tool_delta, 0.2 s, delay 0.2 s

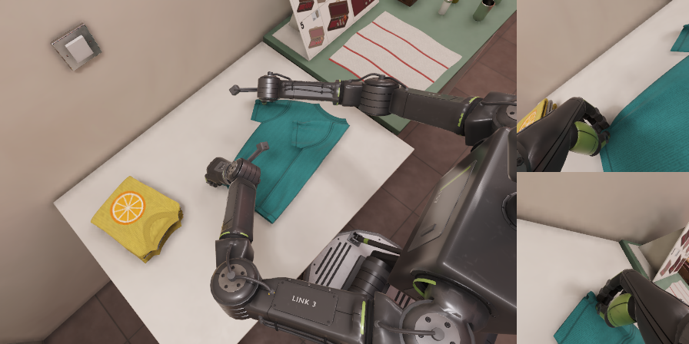R -17 927 698, -1 100 0, 0 0 100, 0, tips 16 43 122, 21 58 125, 4 57 125, -13 53 122, -28 55 109. L -139 927 406, 0 100 0, 80 0 -61, 0, tips 15 -42 122, 21 -58 125, 4 -57 125, -12 -53 122, -28 -55 109. Base. Camera 942, -4 91 42, 100 4 0

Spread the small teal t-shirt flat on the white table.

R497498484500500500500t501510496i500492498m500496498r500500500l500499500 L500502492500500500499t501490496i500510497m500504499r500500500l500501500 B500500500
